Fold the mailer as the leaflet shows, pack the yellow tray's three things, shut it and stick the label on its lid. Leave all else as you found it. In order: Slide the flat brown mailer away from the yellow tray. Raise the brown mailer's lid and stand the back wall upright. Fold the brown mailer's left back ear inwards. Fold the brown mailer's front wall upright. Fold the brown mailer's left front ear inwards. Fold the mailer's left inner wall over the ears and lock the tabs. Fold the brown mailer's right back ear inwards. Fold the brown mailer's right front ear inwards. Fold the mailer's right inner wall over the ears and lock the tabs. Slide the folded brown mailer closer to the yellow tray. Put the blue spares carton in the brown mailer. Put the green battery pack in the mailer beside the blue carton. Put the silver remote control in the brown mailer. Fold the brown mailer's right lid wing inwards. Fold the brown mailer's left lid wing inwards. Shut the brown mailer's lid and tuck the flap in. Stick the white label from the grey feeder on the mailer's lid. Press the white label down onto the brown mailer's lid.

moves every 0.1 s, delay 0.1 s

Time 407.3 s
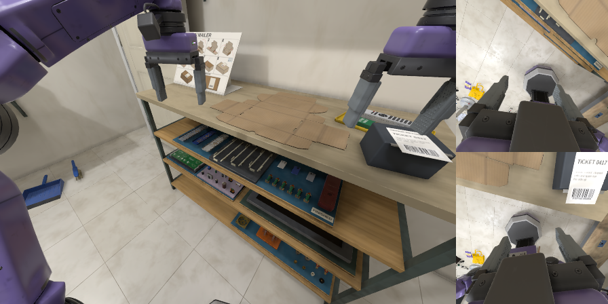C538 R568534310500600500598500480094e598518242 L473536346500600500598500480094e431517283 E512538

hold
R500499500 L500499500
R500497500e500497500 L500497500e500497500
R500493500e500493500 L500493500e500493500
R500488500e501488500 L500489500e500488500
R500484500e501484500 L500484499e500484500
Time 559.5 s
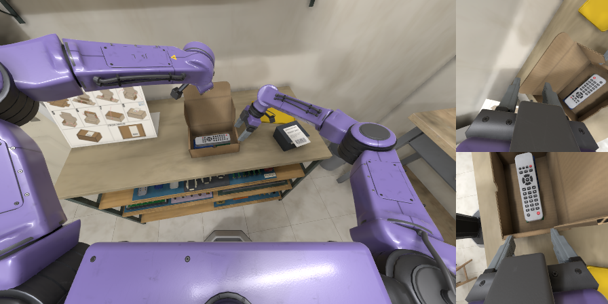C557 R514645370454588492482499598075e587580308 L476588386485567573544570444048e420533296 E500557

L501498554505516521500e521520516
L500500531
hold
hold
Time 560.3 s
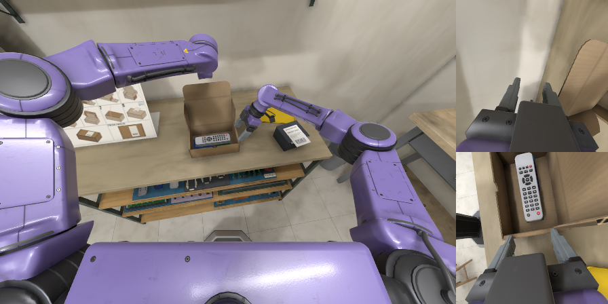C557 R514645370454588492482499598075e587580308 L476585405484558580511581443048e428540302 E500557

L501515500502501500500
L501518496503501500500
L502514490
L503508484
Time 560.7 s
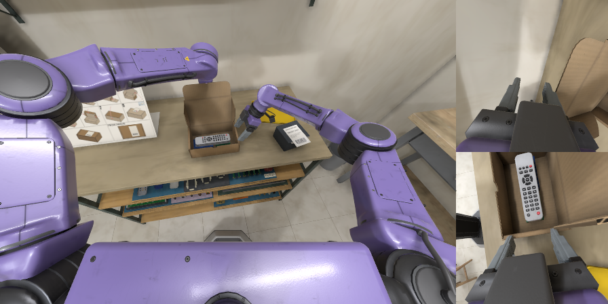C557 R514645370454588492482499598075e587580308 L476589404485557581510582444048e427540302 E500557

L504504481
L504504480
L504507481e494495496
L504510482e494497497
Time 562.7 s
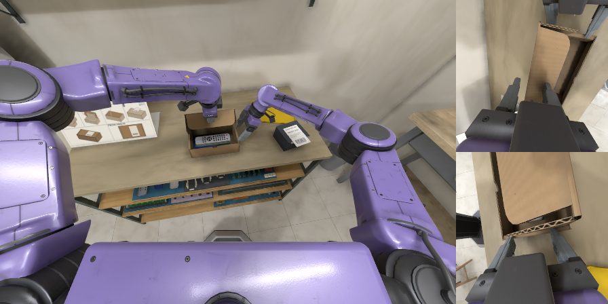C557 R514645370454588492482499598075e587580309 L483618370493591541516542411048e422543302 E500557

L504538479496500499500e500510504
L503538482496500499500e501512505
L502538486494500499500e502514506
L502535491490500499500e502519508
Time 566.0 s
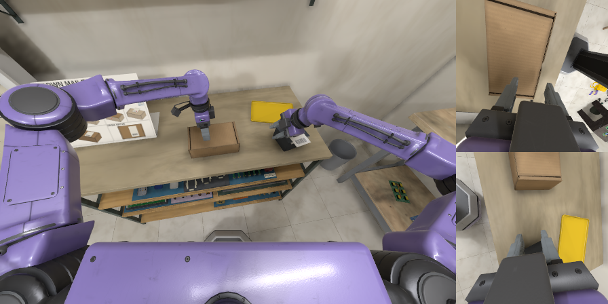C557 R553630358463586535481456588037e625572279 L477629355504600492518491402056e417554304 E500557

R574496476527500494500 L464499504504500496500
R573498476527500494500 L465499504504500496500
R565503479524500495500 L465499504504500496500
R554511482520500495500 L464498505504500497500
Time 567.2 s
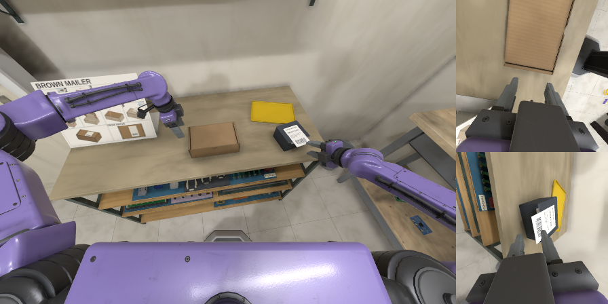C557 R589640346470564570475423559037e637575235 L452628358513599503518500402056e395556291 E500557

hold
L500500500
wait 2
R500499499 L500499498
R501499499 L500498498
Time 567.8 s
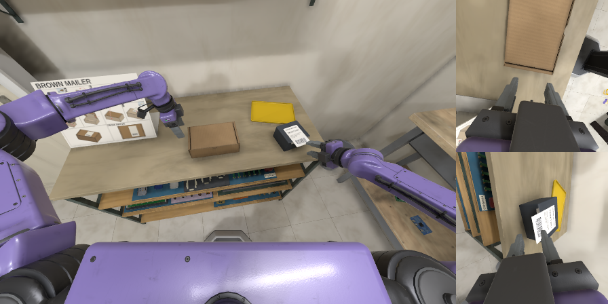C557 R589640346470564570475424559037e637575235 L452628358513599503518500402056e395556291 E500557

hold
L500499499
hold
R500500500
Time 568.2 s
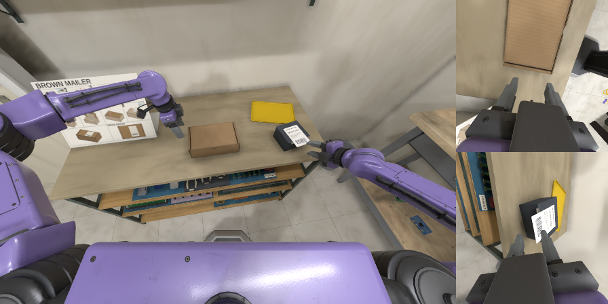C557 R590639346470564570475424559037e637575235 L452627357513599503518500402056e395556291 E500557

hold
R499501501 L500500500500500500460
R498507509 L500500500500500500460
R496513517 L500500500500500500460
R495514523 L500500500500500500484
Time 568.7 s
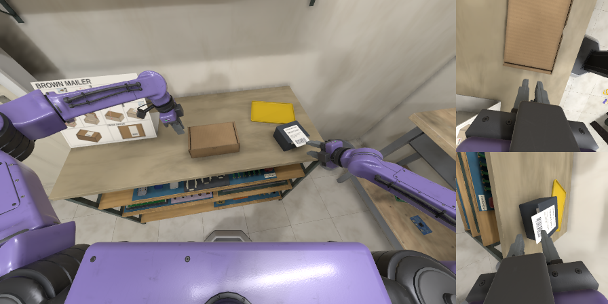C557 R589640348470564570475423559037e637575236 L452627357513599503518500402015e395556291 E500557

R493511524
R493504523
R493499520 L500500499
R495492513
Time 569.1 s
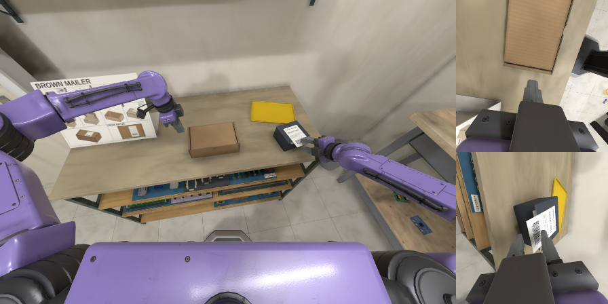C557 R587644355470564570475424559037e637576245 L452627357513599503518500402000e395555290 E500557

R497488506
R499489501
hold
hold
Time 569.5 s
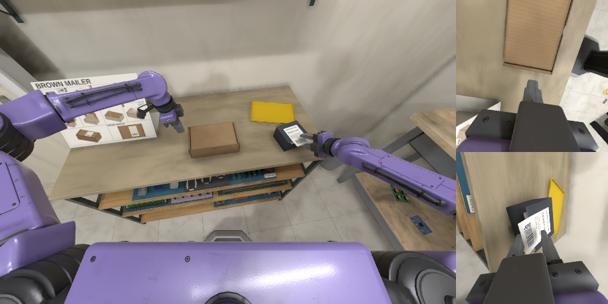C557 R586641358470564570475424559037e637576248 L452627357513599503518500402000e395555290 E500557

hold
hold
hold
R500500500500500500464
hold
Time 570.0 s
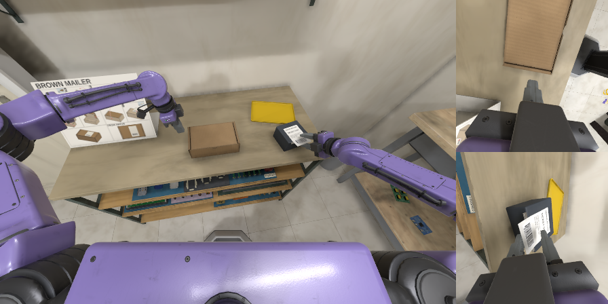C557 R586640357470564570475424559037e637576248 L452627357513599503518500402000e395555290 E500557

R501500501
hold
hold
hold
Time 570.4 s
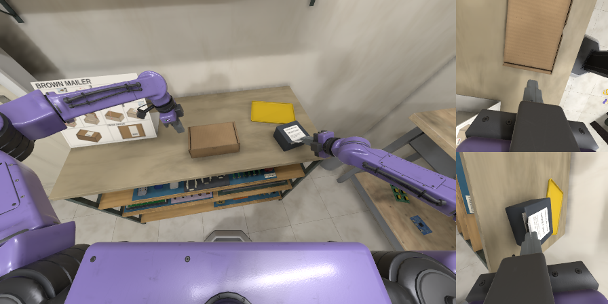C557 R586640358470564571475423559000e637576248 L452627357513599503518500402000e395556291 E500557

hold
R502496499
R502489497
R503483496
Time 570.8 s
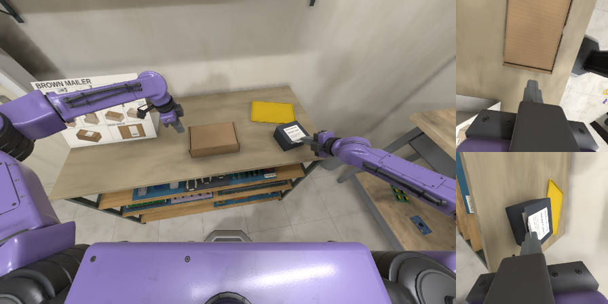C557 R586640358470564570475423559000e637576248 L452627357513599503518500402000e395555290 E500557

R503479493
R505472487
R508464479
R510458473e500497459
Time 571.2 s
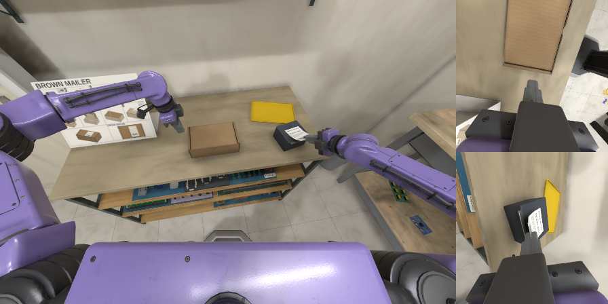C557 R587634356470564570475424559000e637575243 L452627357513599503518500402000e394555291 E500557

R511458471e497497459 Le499503500
R508469479500500500500
hold
R501494497
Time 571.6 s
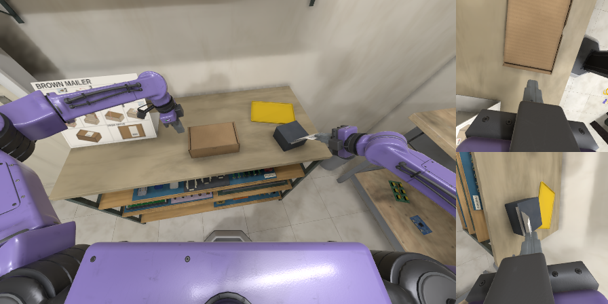C557 R591621347470564571475423559000e637575231 L452627357513599503518500402000e394556291 E500557

hold
hold
hold
R477492509498502500500 L501501502
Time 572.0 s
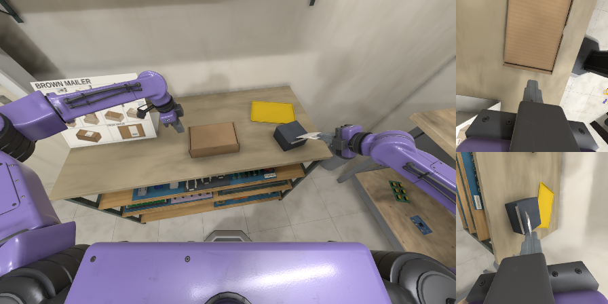C557 R591619346470564570475424559000e637574229 L452627357513599503518500402000e394556290 E500557

R454485520497503501500 L502502506
R435479529495504501500 L502503510
R429479532495505501500 L502504511
R426483528498505500500 L502504511
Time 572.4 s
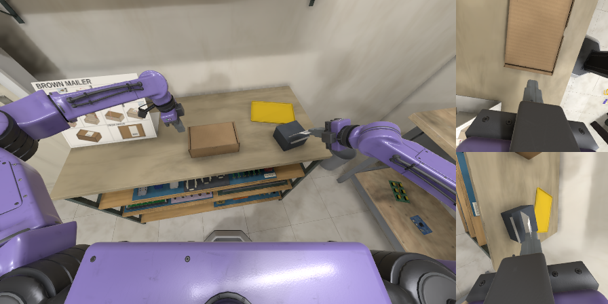C557 R580616351471566569477425562000e637574241 L452628359513599503518500402000e395556292 E500557

R423489522502505499500 L503503509
R421494517505505499500e475496575 L503502509
R420497515505505499500e467499575 L504502509
R419499514504505500500e458499574 L503502510
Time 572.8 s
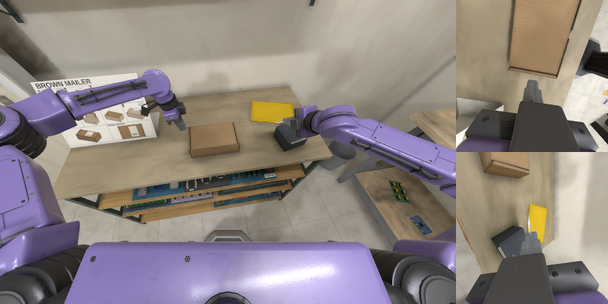C557 R555611359476567570480426564000e632571266 L453629362513599503518500402000e398557294 E500557

R419499515503505500500e449496572 L503503510
R419500514502505501500e442496567 L503503510
R419499514501505500500e433496562 L503502510
R419500513500505501500e429498554 L503502510
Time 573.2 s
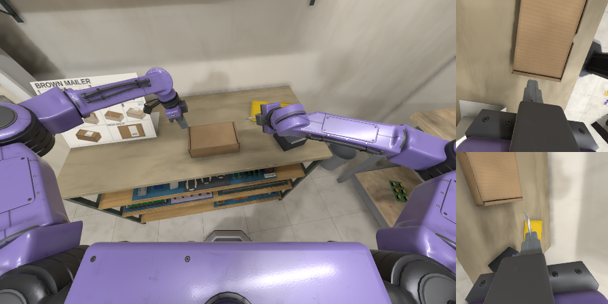C557 R528611364480565574483424562000e616570290 L454630365513599502518500402000e401558296 E500557

R419500514500505500500e424497546 L504503509
R419500514500504500500e419499538 L503503509
R423500513500504500500e423498528 L503503509
R444499509e443500517 L502501507
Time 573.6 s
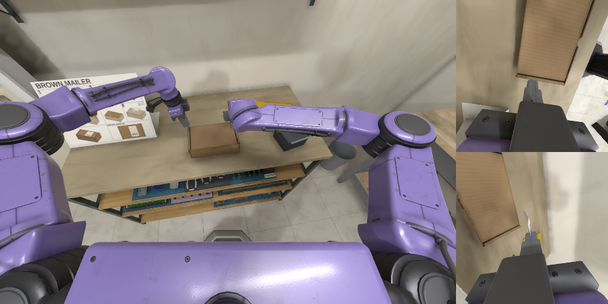C557 R505611368484564575486423563000e591569307 L455630368513599503518500402000e403559298 E500557

hold
hold
hold
hold
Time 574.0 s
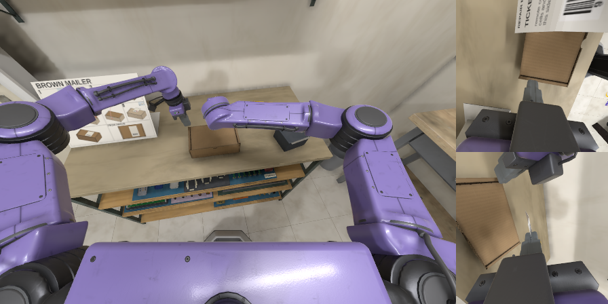C557 R488611371487565575488424563000e577570311 L456631370514599503518500402000e406560299 E500557

R500500500
hold
hold
R499500500 L499500500
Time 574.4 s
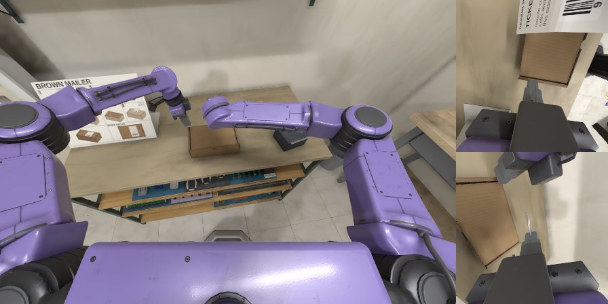C557 R488611371486564575488424563000e577570311 L456631370513599503518500402000e405560299 E500557

L499500500
hold
hold
R501512498500501500500
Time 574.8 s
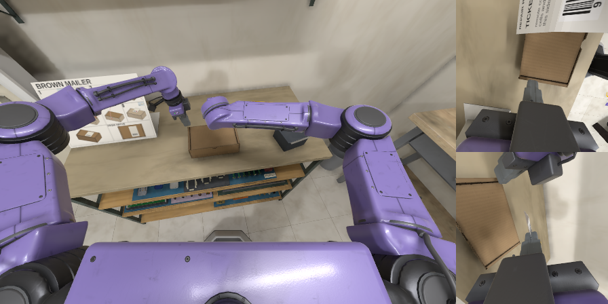C557 R487611371486564575488424563000e576570311 L456631370513599503518500402000e405560299 E500557

R503523497
R504534497e500515501
R503536497e501518500 Le500501500
R503532491e503518499
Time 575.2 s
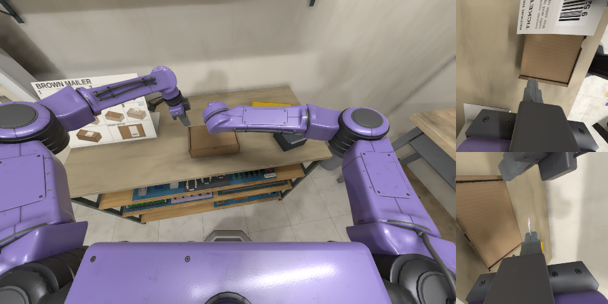C557 R488617370487564575489424564000e577572311 L456631370513599503518500402000e405560299 E500557

R503525484e503513499
R503522478
R503522477
R503523481
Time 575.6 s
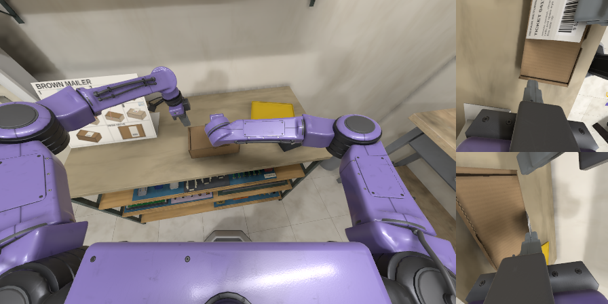C557 R489627366487564575489424564000e578577310 L456632370513599503518500402000e405560299 E500557

R503524484
R503524487
R502522489e500511499
R501519492e499511499
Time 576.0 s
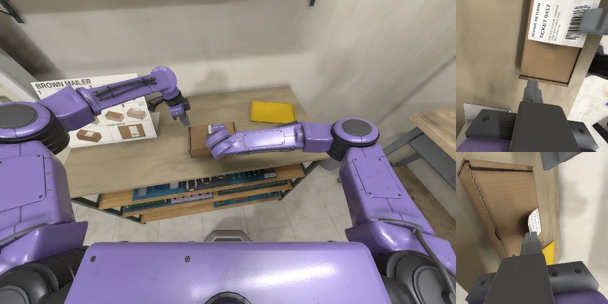C557 R490634360487564575489424563000e578580310 L456631370513599503518500402000e405560299 E500557

R501516494e499510499 L504501500
Re500507499 L523505503
R500505498 L545511506500501500500
L563515508e545511522
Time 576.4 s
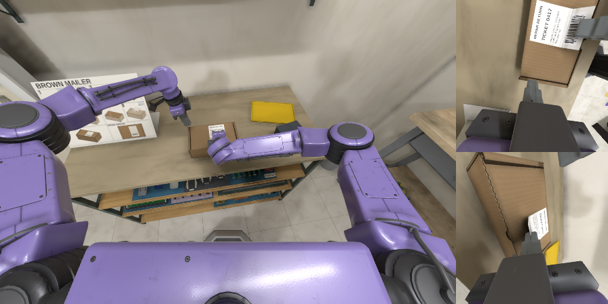C557 R490640358487564575489423563000e578583310 L456631370513599503518500402000e406560300 E500557

R501501500 L568516509500501500500
L562518508
L552518507
L535519505
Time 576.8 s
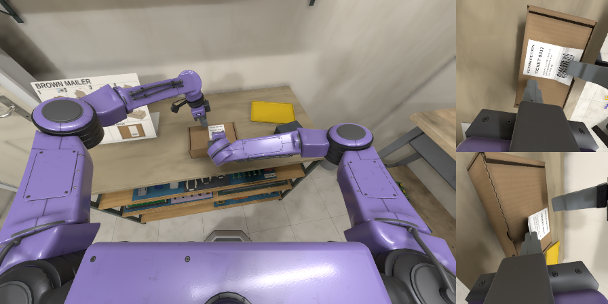C557 R490640358487565575489424564000e578583310 L477637374513599502517500401000e421563307 E500557

L521518503
L510516502
L504515501
L501510500
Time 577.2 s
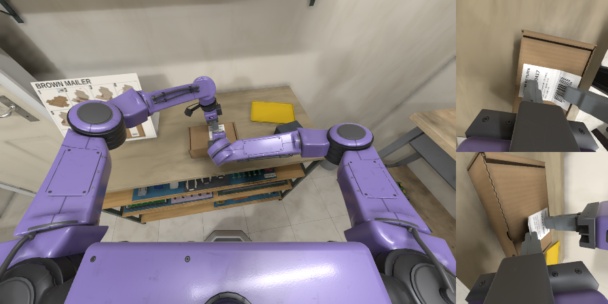C557 R490640358487565575489424564000e578583310 L487643375513599502517500401000e430567309 E500557

hold
hold
hold
R500500500500500500514
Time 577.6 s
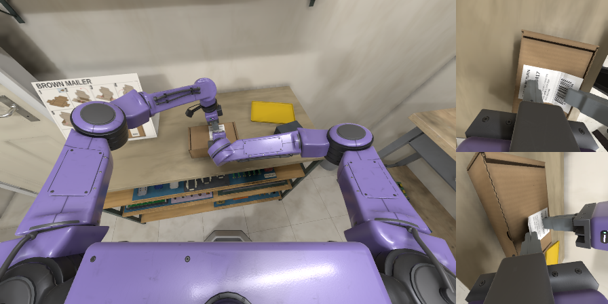C557 R490640359487564575489423563000e578583310 L487644376513599503517500402000e431568310 E500557

R500499500
R500499499
hold
hold
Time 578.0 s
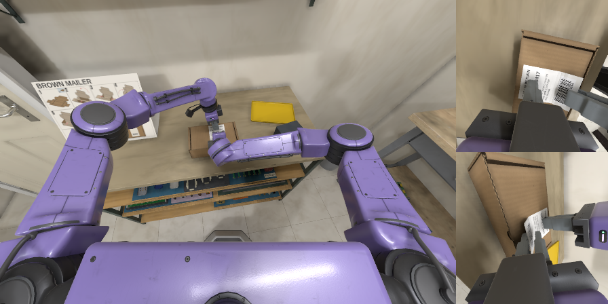C557 R490640358487564576489423563015e578583310 L487643376513599503517501402000e431568310 E500557

R500500502
R501498499
R501493494
R505489489499500500500
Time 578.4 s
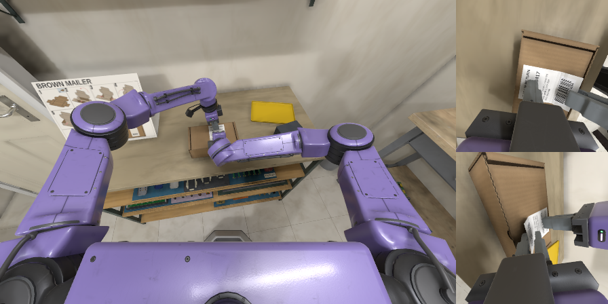C557 R491640358487564576489423563015e579583310 L487643376513599503517501402000e431568310 E500557

R511487488497500500500
R525487490492500499500
R542487495485500498500e539482489
R554487500481500497500e547481484 L501506500
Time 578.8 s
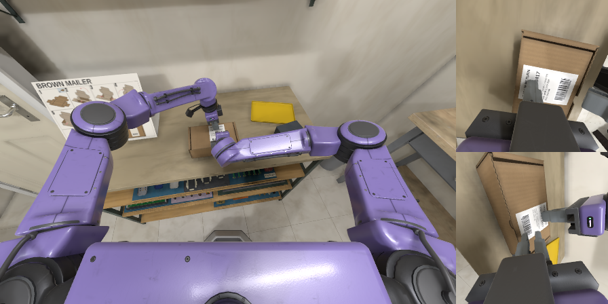C557 R496635354487568572488426567015e583580310 L487643376513599503517501402000e431568310 E500557

R559487505481500497500e549483480 L501503500
R559486508483500497500e546485478 L501499500
R558486510484500497500e541486477 L500495500e499498501
R558485509484500497500e536487477 L500491500e496497499
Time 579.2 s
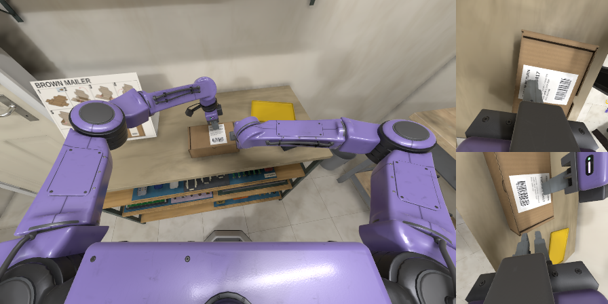C557 R514630355490581557486442580015e598574303 L487643375513599502517500402000e431567309 E500557

R558485509484500498500e533489476 L500488500
R547487507487500498500 L502488490
R529492504 L504492474
L504498468
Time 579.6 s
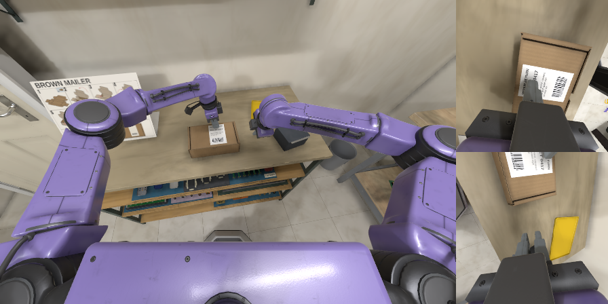C557 R532625358492590543484456589015e609570296 L487639374513599503517500401000e429566309 E500557

L503505474
R500500500 L501509486
L500512495
R501501501 L501513499
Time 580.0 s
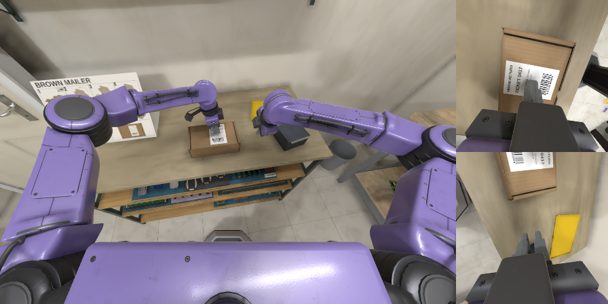C557 R534625358493591542484458589015e611569295 L489640367513599503517501401000e425562308 E500557

L501514499
L500511499
hold
L499505499
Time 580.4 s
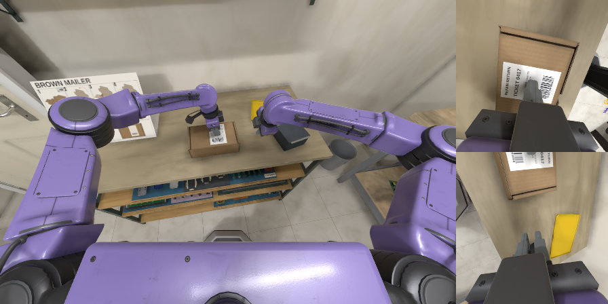C557 R534625358493591542484458589015e611569295 L489643366514599503517501401000e425564308 E500557

L499501499
L499497499
L499493499
L499489500
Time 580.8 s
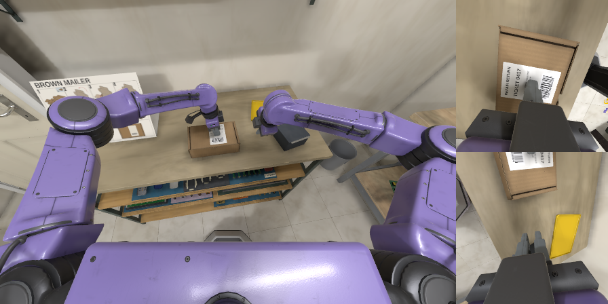C557 R533625358493591542484458589015e611569295 L489643366513599503517500401000e425563307 E500557

L500487500
L502489490
L505493474e488489496
L505498467e485490495
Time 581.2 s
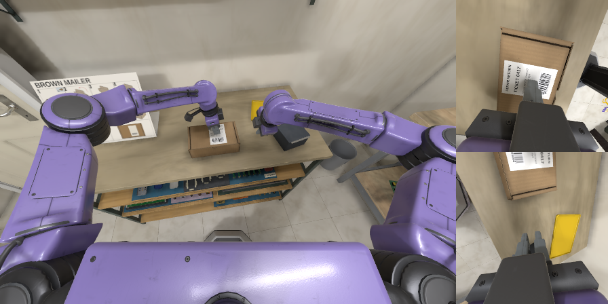C557 R534625358493591542484458589015e611569295 L489639364514599503517500401000e424561307 E500557

L504505474
L502509486
L501513495
L500514499
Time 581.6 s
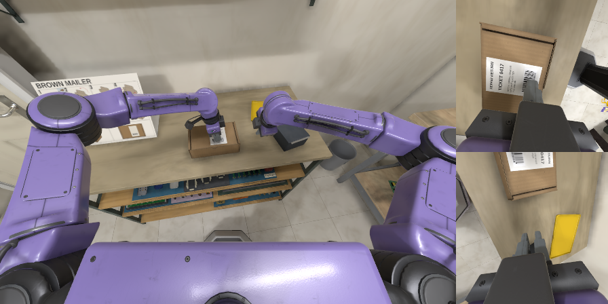C557 R534626358493591542484458589015e611569295 L490641357514599503517500401000e421560306 E500557

L500514500
L500511500
hold
L500505500
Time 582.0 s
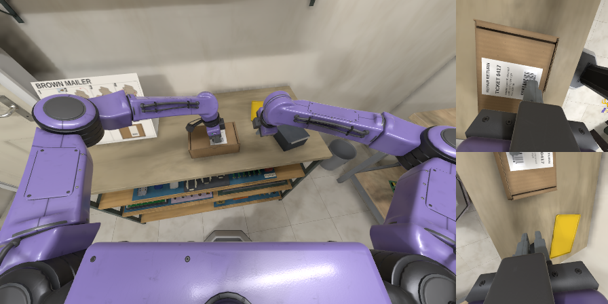C557 R534626358493591542484458589015e611569295 L490644357514599503517500401000e421561307 E500557

L500500500
L500496500
L500491500
L500487500
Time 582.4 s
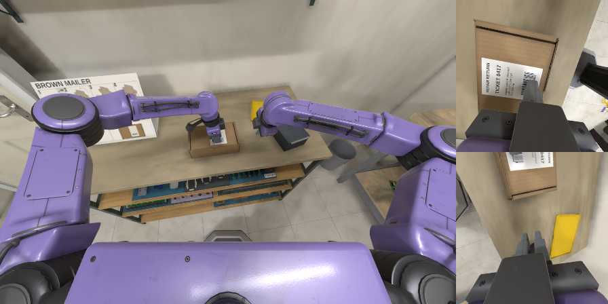C557 R533626358493591542484458589015e611569295 L490644356513599502517500401000e421561306 E500557

L500485499
L500487499
hold
hold
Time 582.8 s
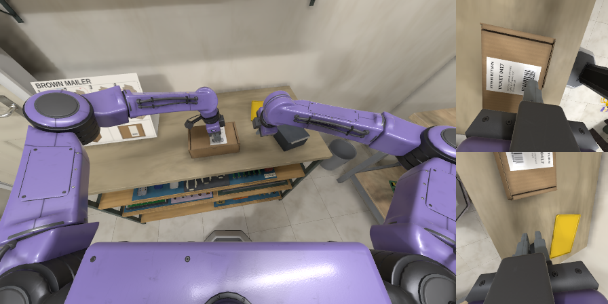C557 R534626358493591542484458589015e611569295 L490639357514599503517500401000e421558306 E500557

hold
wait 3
R501500500 L501500500
hold
hold
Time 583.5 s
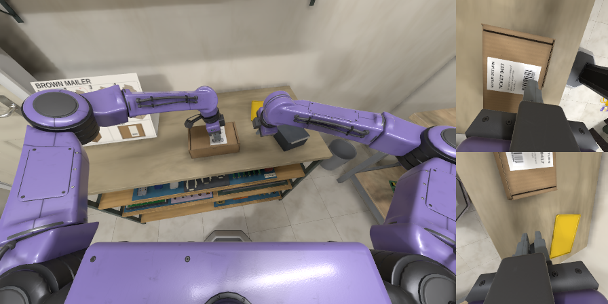C557 R534626358493591542484458589015e611569295 L490639357514599502517500401000e421558306 E500557

hold
hold
R504495499500500500540 L481490492500500500540e479495492
R508490498500500500540 L461481484500500500540e459489482
R510486498500500500540 L445473477500500500540e444485472
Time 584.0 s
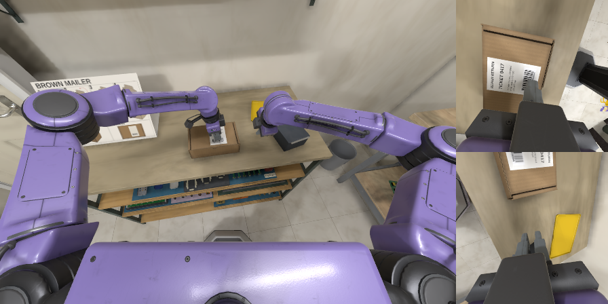C557 R534626358493591542484458589019e611569294 L490639356513599502517500401005e420558305 E500557

R510484497500500500520 L439471474500500500534e442486466
R510484497 L438471473
R511485498 L439471474
R512486498 L440472474
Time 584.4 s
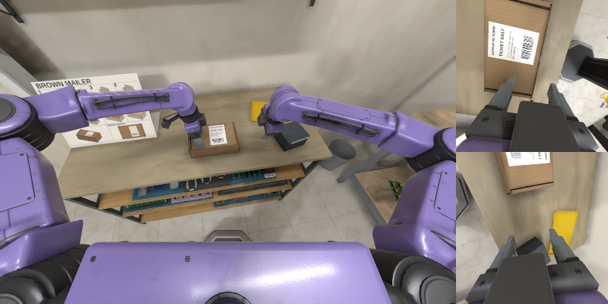C557 R538621357493591542484458589070e614568292 L471630348514599503517501402070e402553295 E500557

R512486498e507499492 L443473475e456499455
R508490498 L458481481e469504467
Le484503482
hold
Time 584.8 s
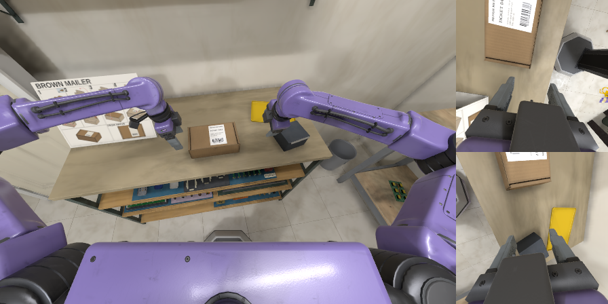C557 R541616357493591542484458589070e617567290 L453621340514599503518501402070e386552281 E500557

L498499500
hold
hold
hold
